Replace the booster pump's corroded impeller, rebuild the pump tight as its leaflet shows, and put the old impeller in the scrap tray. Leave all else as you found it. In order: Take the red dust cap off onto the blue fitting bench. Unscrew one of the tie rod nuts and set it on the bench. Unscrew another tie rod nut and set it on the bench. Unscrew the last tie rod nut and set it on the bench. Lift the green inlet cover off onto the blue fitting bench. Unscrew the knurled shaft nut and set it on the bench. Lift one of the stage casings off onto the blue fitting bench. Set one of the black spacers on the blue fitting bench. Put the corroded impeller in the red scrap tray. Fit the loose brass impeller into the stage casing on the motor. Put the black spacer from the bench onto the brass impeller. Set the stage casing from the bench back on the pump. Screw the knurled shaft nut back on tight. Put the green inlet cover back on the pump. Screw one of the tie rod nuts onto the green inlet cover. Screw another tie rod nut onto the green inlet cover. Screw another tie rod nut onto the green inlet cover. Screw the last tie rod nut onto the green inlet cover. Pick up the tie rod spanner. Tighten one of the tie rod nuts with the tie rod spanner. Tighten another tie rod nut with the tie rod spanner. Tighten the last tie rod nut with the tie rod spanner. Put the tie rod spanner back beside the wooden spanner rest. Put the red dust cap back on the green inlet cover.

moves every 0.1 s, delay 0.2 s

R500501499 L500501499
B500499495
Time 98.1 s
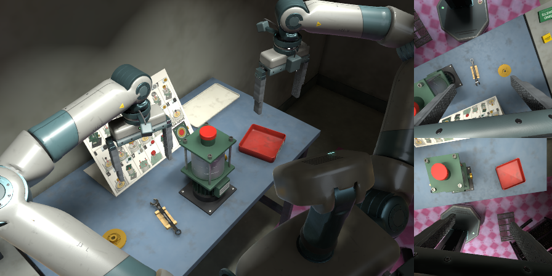C544 R548671462500600500584500554128e631619458 L458690417500600500416500445128e408635350

B501497484
B501494467
B502490452
R503501500 L503500500 B502488439
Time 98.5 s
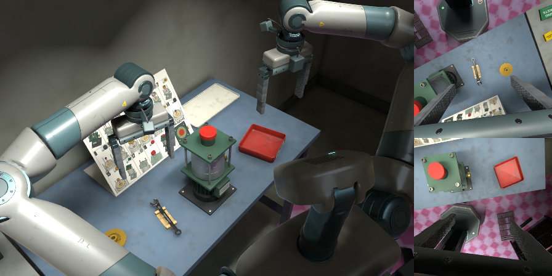C544 R557671463500600500587500549128e637619455 L464690424501600500413500451128e410635357

B503486431
B502486427
B502486428
B502487432
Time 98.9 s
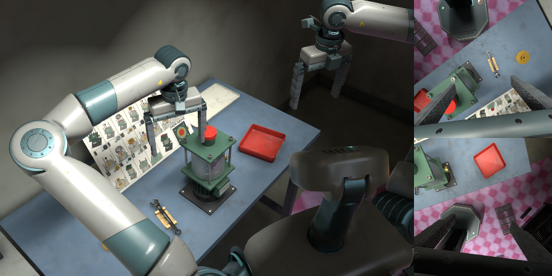C544 R587671465500600500595500531128e663619441 L488690444500600500405500468128e422635387

B502488441
B502491453
B501494469
B500497486
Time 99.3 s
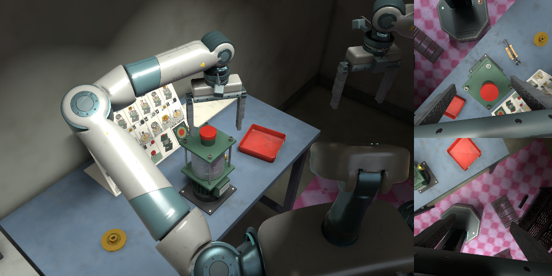C544 R611671461500600500599500516128e684620425 L511690456500600499401500484128e437635413

hold
hold
hold
hold
